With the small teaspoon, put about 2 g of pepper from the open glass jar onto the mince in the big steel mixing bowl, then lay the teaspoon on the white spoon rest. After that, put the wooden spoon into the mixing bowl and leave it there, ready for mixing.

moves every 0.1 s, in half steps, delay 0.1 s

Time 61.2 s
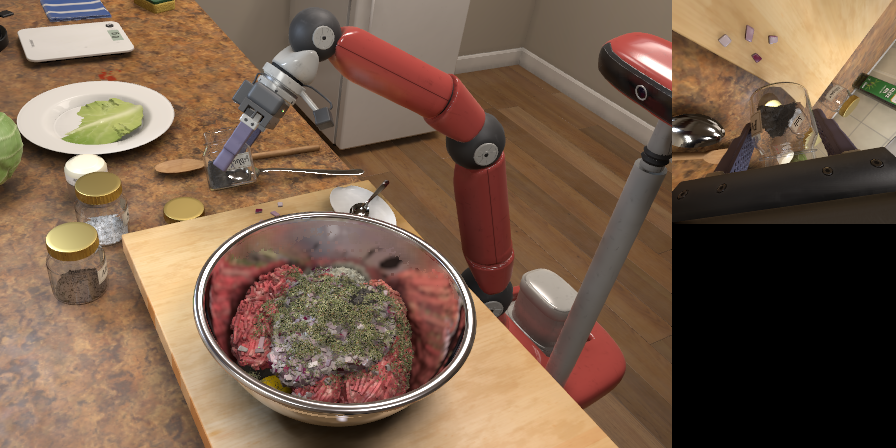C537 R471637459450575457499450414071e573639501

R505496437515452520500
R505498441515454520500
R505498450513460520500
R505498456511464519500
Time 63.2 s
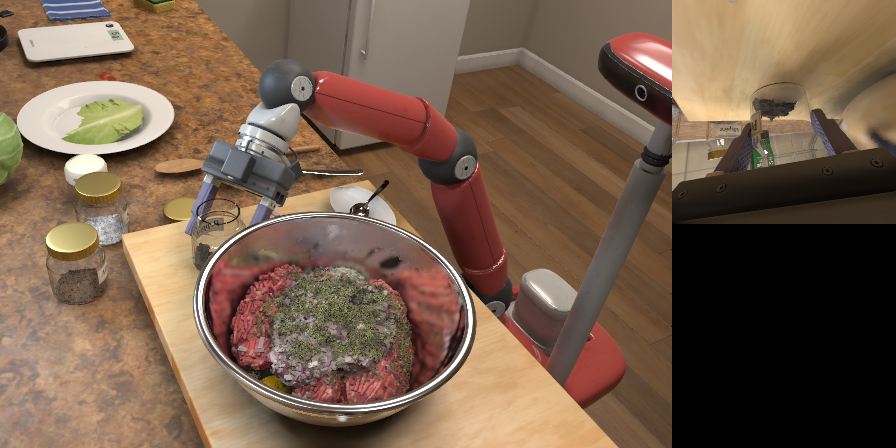C537 R473643423467570436589500454071e561644494

R502498504
hold
hold
hold
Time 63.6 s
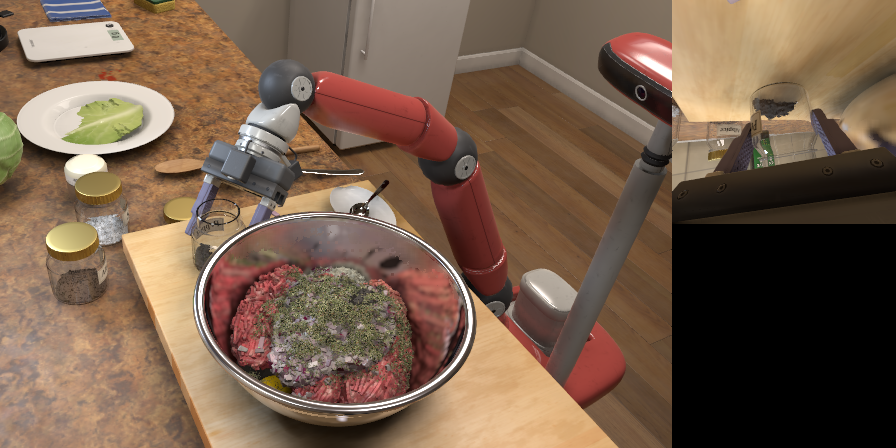C537 R473643423467570436589500453071e561644494

R501502502
R501504502
R502506504
R503504503
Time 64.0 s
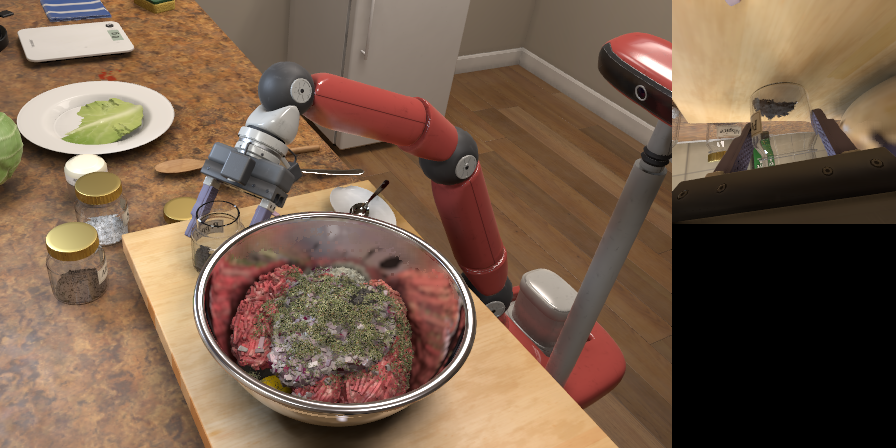C537 R473644423467570436588500453071e562644494

R503506503
R501498502
hold
hold
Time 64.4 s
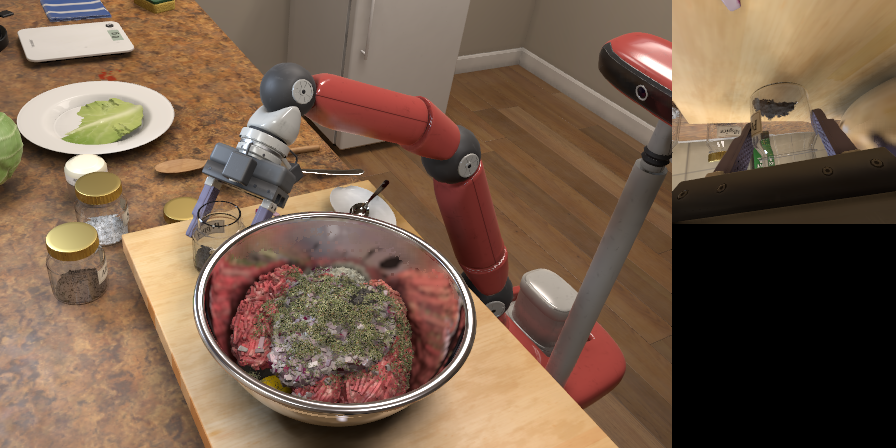C537 R473644423467569436588500453071e563644495

hold
hold
hold
R503498503500500500523
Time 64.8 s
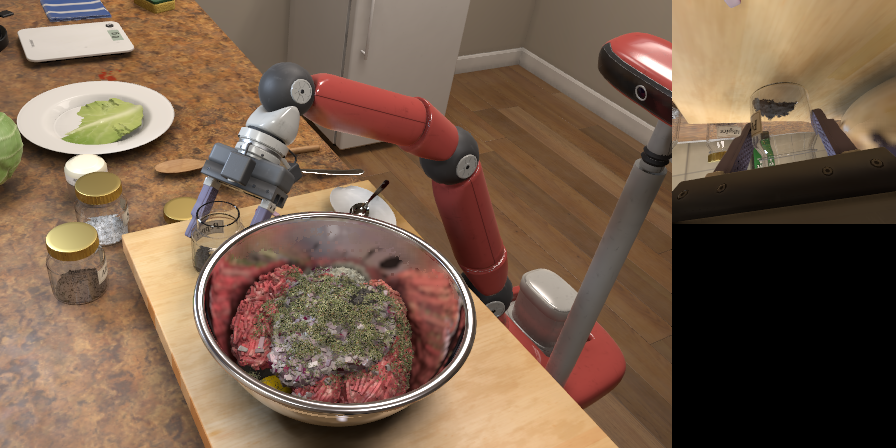C537 R473644423467569436588500453071e562644494

hold
R501498502
hold
R502498506
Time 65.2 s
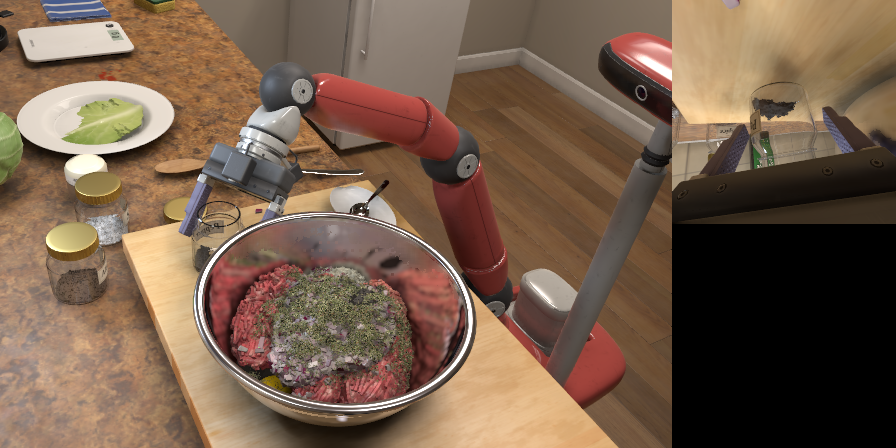C537 R473644423466569436588500453094e562644494

R508492514
R514486527
R523476543
R528472555
